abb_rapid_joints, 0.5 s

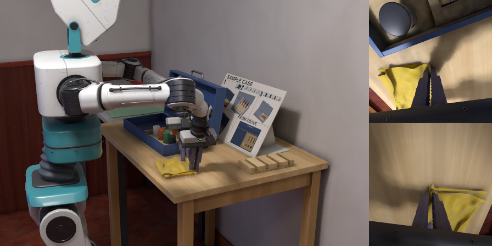R joints 97 27 -119 91 -72 49 -34, 478 -64 18, -1 30 -95, -100 1 2, 9. L joints 81 28 -96 89 -88 65 -32, 476 42 18, -2 -30 -95, 100 -1 -2, 5. Torso joints 395. Base. Camera -71 -1671 744, 29 91 -31, 95 -30 0
T_ROB_R: MoveAbsJ [97.1,27.3,-119.4,91.4,-71.9,49.5,-34.5], vmax, fine, tool0;
T_ROB_R: g_MoveTo 8.8;
T_ROB_L: MoveAbsJ [81.0,28.2,-96.4,89.2,-87.7,64.8,-31.6], vmax, fine, tool0;
T_ROB_L: g_MoveTo 4.6;
Set_torso [394.8];
Set_base [0.0,0.0,0.0];

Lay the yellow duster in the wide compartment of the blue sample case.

T_ROB_R: MoveAbsJ [103.6,29.9,-119.7,98.2,-70.5,51.2,-31.2], vmax, fine, tool0;
T_ROB_R: g_MoveTo 6.2;
T_ROB_L: MoveAbsJ [84.8,30.3,-94.9,95.8,-86.8,67.8,-26.8], vmax, fine, tool0;
T_ROB_L: g_MoveTo 0.0;
Set_base [0.1,0.0,0.0];
